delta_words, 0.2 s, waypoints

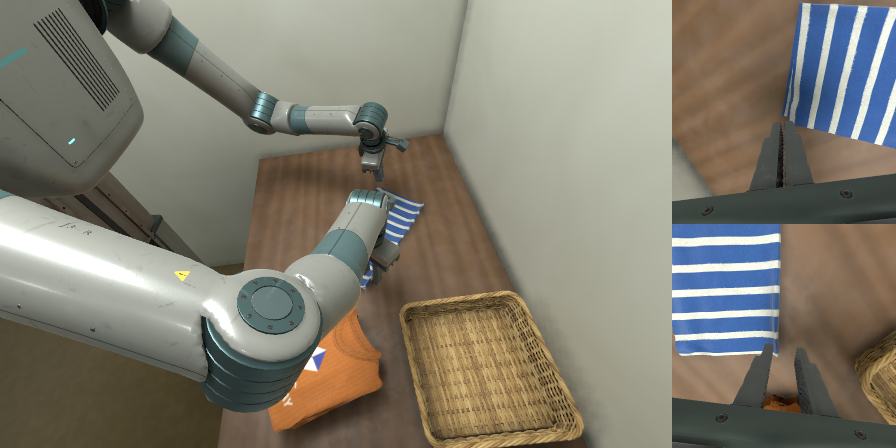R 6 691 366, 0 100 0, 72 0 -70, 29. L 57 688 715, 9 97 24, -32 26 -91, 4. Base. Camera 764, -10 79 61, 99 12 0

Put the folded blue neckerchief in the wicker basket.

R right 4 up 1 away 9 cw 8 L left 8 near 13 tipnear 1 cw 1 open 11 B500500500
